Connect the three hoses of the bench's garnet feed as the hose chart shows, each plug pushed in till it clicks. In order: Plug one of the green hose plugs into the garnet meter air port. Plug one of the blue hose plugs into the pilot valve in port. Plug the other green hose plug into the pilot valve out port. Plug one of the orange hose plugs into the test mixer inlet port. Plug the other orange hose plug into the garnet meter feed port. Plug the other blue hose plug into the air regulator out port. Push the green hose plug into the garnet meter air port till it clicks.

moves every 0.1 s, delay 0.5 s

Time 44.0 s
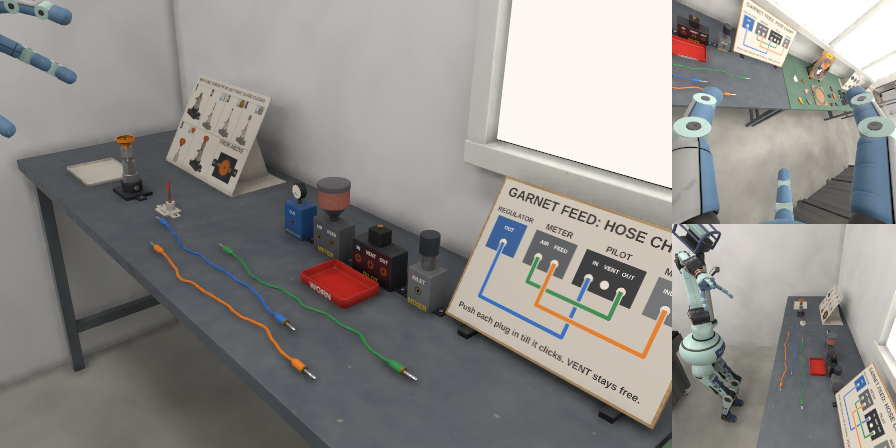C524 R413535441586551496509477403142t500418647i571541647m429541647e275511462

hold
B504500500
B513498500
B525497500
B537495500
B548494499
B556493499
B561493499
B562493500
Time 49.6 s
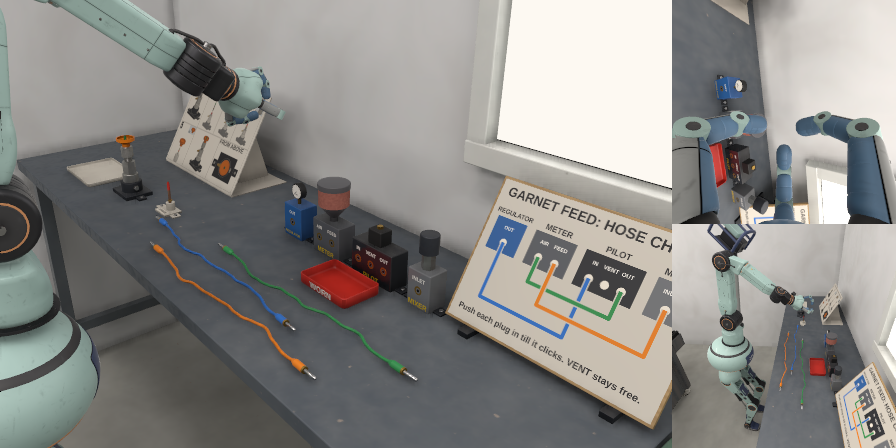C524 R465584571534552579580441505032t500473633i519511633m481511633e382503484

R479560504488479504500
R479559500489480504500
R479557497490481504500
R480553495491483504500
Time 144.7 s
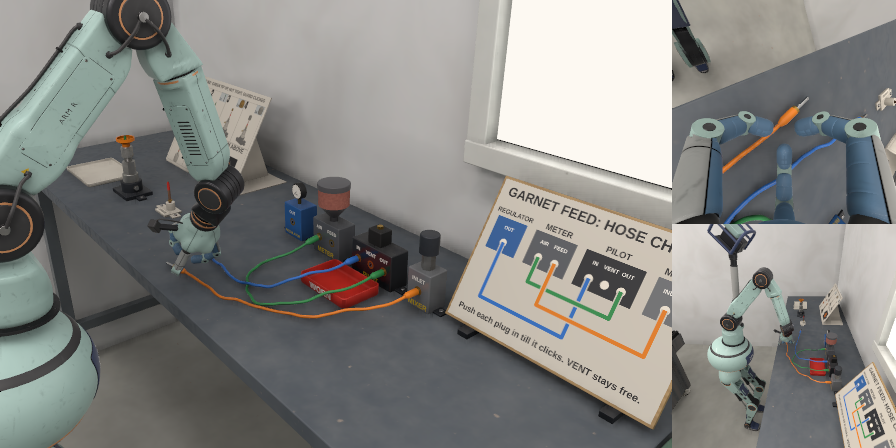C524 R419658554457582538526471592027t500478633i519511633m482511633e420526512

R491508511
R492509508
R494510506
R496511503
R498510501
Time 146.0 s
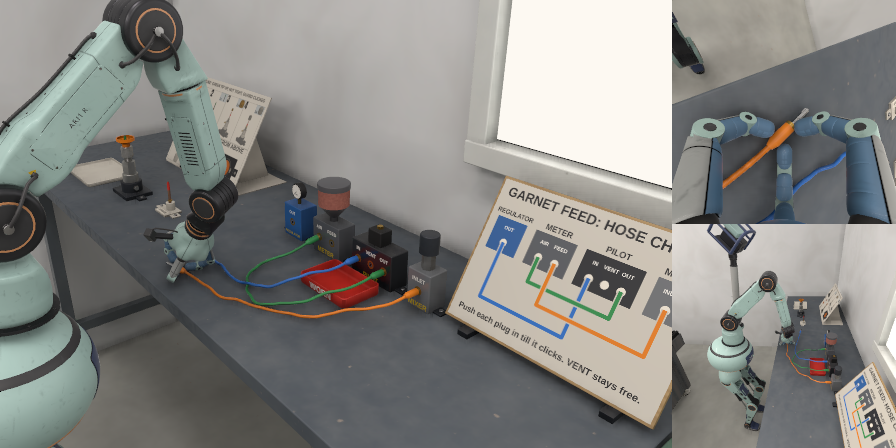C524 R414666560456582537525472593026t500480632i519511633m482511633e422532520

Rt500500499i496499498m502498498
Rt500502497i494497496m504497496
Rt500501498
R500503501
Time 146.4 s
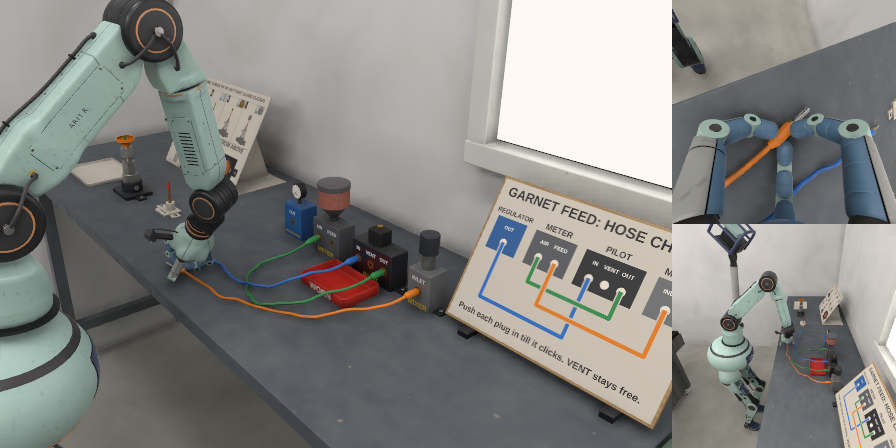C524 R414666560456582536525472593015t500485633i514508633m487509633e422532520

Ri497498499
R500504501
Rt500503498m505496496
hold
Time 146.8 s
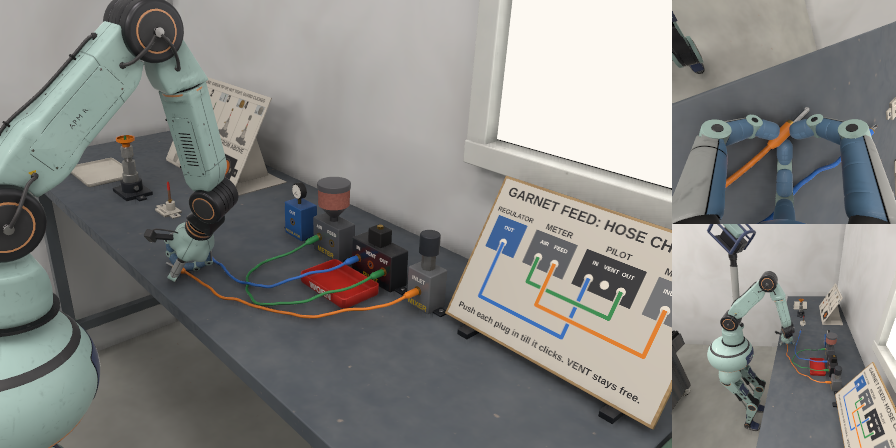C524 R414666560456582537525471593013t500485632i513507632m488508632e422532520

R500501501
R500497501t500504498i497498500m505495496
R500492501
R500487500i498499500
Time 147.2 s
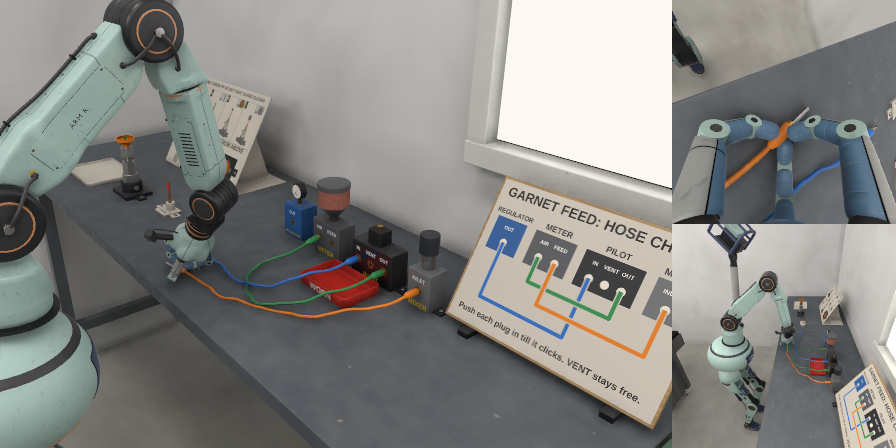C524 R414667561456582537525472593012t500485632i511506630m488508632e422532520

R500484500t500503498i500500501m504496497
R500483500
R500487500m504495496
R500494500i501500501
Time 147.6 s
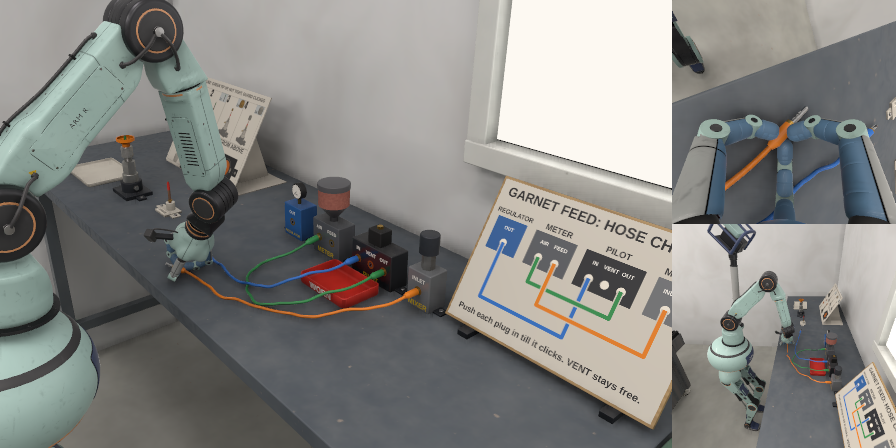C524 R414666561456582537525471593011t500485632i511506631m488508632e421531519

R500499500
R500500500
hold
hold
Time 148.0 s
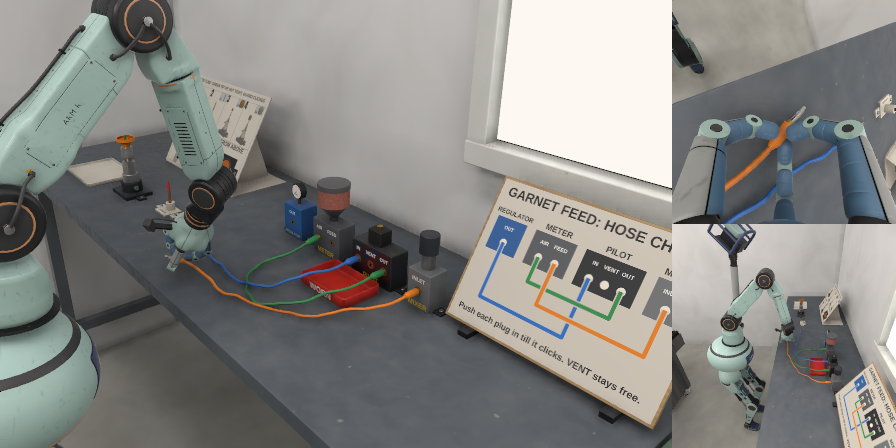C524 R414659561457582537525471592011t500485632i510505631m488508632e417526516

hold
R504494500501503502500t500505496i498500500m505493495
R508486500502507503500m506493494
R514477500504512505500i498499500
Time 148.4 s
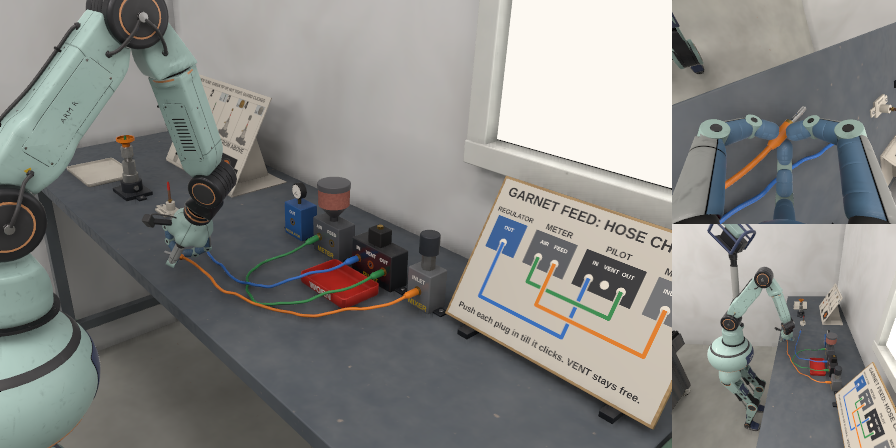C524 R414658561456582537524471593012t500485632i511505631m488508632e417526516

R518471500505517507500m506493494
R522470501506520507500
R524472501505521507500
R526476501505521506500t500506496m506493494
R528479501504521505500
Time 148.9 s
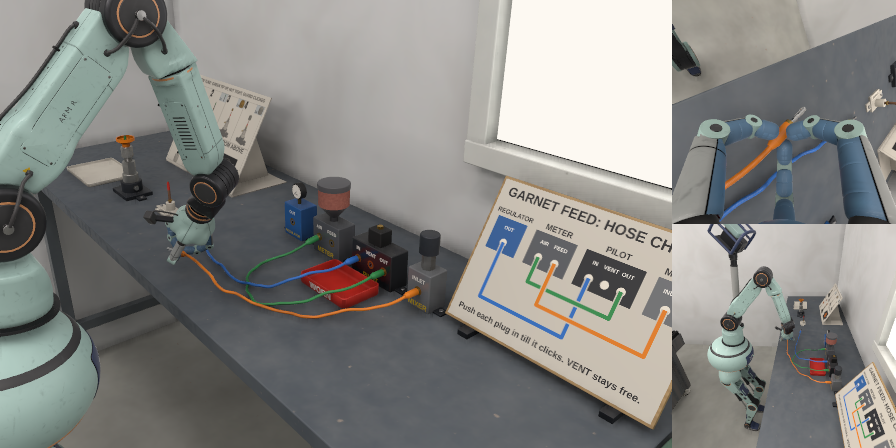C524 R416654561457580542532470590012t500485632i511505632m488508632e417523512

R529483500503522505500i499500500
R529488500502522505500
R530492501502523504500
R532495501501523504500
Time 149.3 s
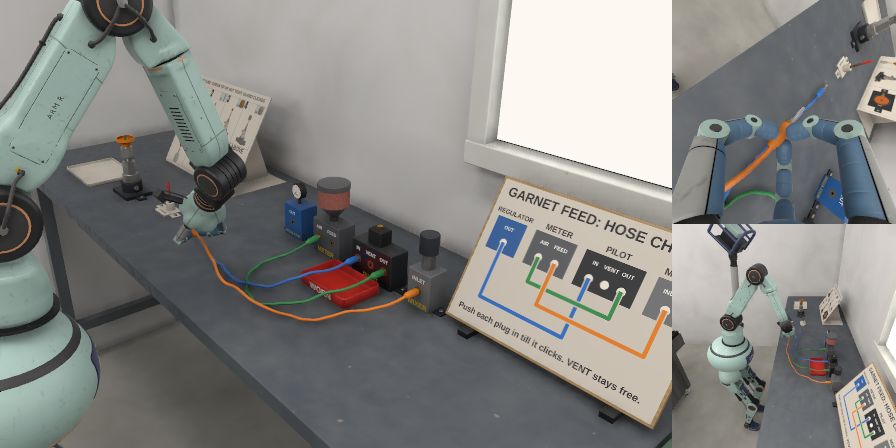C524 R426641562464572560560468573011t500485632i510505632m488507632e414518503

R532498501501522504500i499499500m507492493
R532500500500523504500t500507495i498498499m508491492
R532502500500523504500t500508494i496498498m509490491
R532503500500523503500
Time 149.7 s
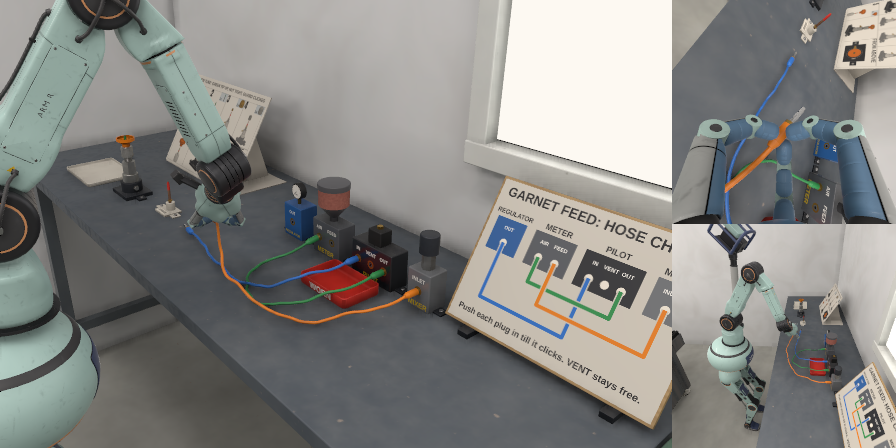C524 R440634562481567572583471548011t500485632i510505632m487507632e413516499

R532506500500523503500i497498498
R531510500500523503500i497498499
R529515500499522504500
R528521499498522504500
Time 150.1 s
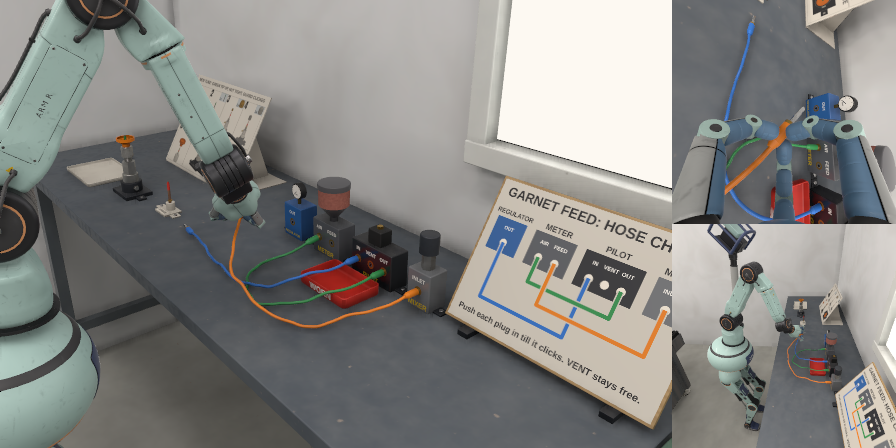C524 R454633562503566575596477517011t500485632i510505632m488507632e414517499

R525528499497521504500
R522534499496519504500
R518532501496515503500i499498500m510490490
R513528502497510502500
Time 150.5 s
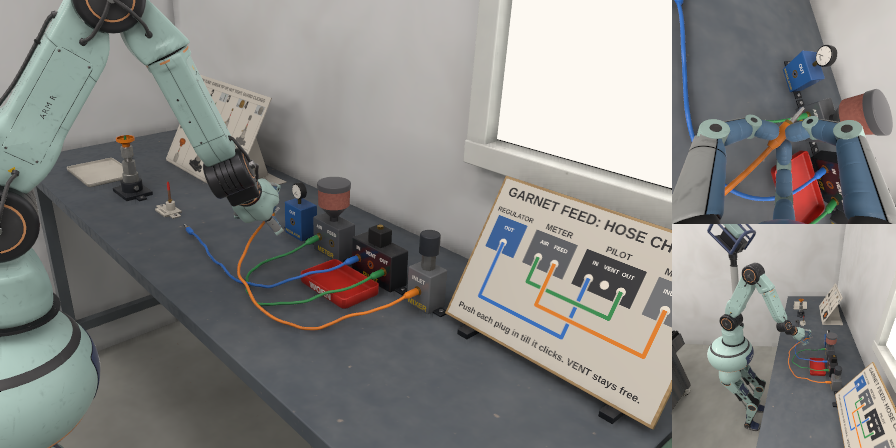C524 R469637562524566571597483483011t500485632i509505631m487507632e417519501

R508520502499505501500
R504512501
R502506501500501500500t500507495i500500501m508491492
Rt500506496m506492493
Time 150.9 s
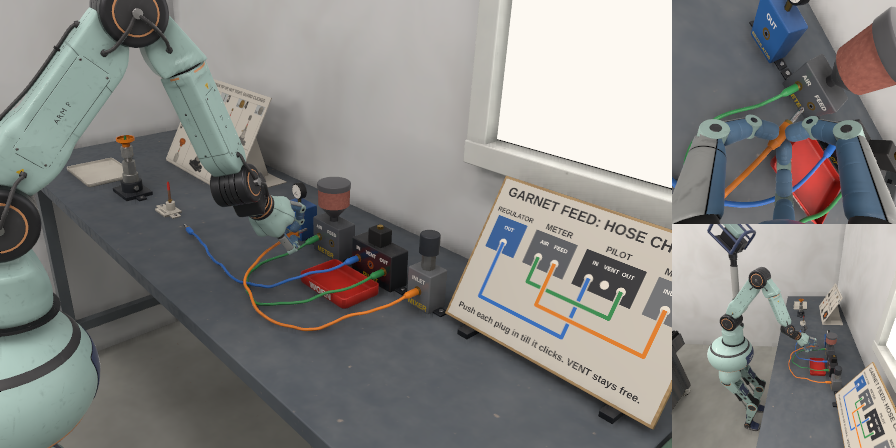C524 R480650561538571559589488457011t500485632i509505631m487507632e424527508

R500501500i501500501m507492493
R500500500499500500500
R500500500
hold
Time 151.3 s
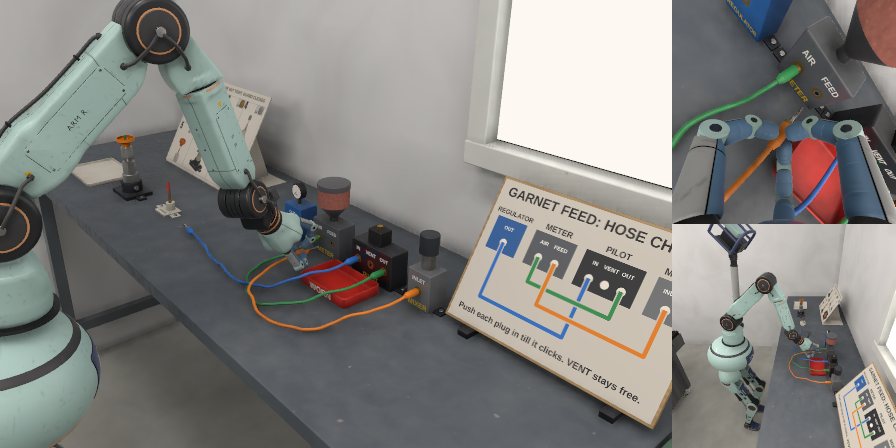C524 R483657562541572555586489451011t500485632i510505632m488507632e428532511

hold
R504500503502500498500
R508501506503500497500
R509501506503501496500
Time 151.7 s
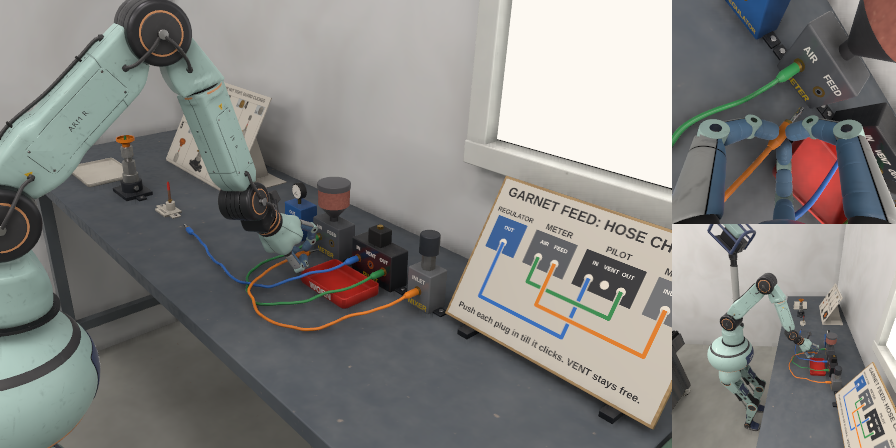C524 R483658562541573554586488450011t500485632i510505632m488507632e428532511

R509501507503501496500
R509500507503500497500
R509500507502500498500
R507501505
